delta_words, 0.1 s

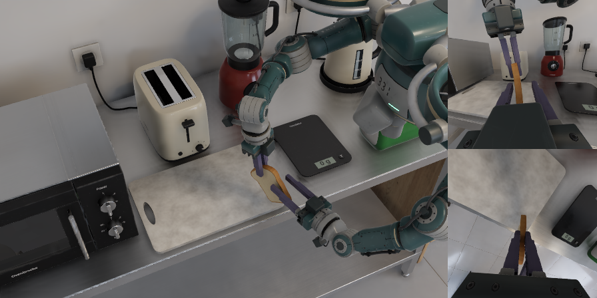R 70 1050 910, 12 99 7, 64 -13 76, 9. L 121 1067 874, -61 0 79, 79 -4 61, 40. Camera 1185, -2 73 68, 100 3 0

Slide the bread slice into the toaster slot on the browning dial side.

R left 3 up 6 away 6 tipaway 0 open 1 L right 13 near 17
